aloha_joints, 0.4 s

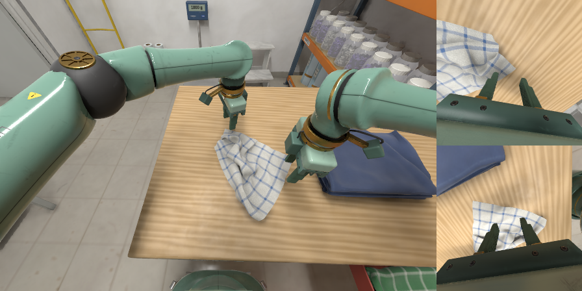R joints 94 51 -78 135 127 -117 40, 392 -179 901, 4 4 -100, -99 15 -3, 46. L joints 106 -4 -102 56 123 -94 16, 603 -38 862, 9 0 -100, 94 32 8, 46. Torso joints 223. Base. Head 0 52. Camera 193 0 1249, 61 0 -79, 0 -100 0
[1.851, -0.071, -1.787, 0.971, 2.154, -1.638, 0.284, 0.42, 1.643, 0.892, -1.361, 2.348, 2.208, -2.041, 0.707, 0.41, 0.223, 0.000, 0.000, 0.000, 0.000, 0.909]

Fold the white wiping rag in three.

[1.847, -0.061, -1.804, 0.967, 2.161, -1.621, 0.402, 0.42, 1.764, 0.998, -1.453, 2.297, 2.185, -1.986, 1.236, 0.41, 0.223, 0.000, 0.000, 0.000, -0.002, 0.909]
